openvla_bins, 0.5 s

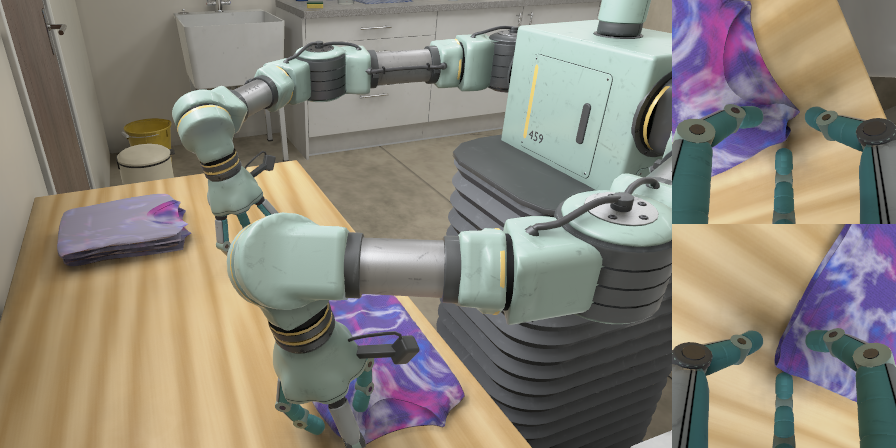R -140 36 920, 24 80 55, 36 45 -82, 45, tips 0 -30 147, 27 15 147, -26 16 147. L 7 221 588, 24 80 55, 36 46 -81, 45, tips 0 30 146, 26 -15 146, -27 -15 147. Base. Camera 509, 0 -87 -49

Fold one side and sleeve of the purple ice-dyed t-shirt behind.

127 109 113 123 122 139 80 128 128 128 128 128 128 128 128 128 125 106 118 123 122 139 81 128 128 128 128 128 128 128 128 128 128 128 128
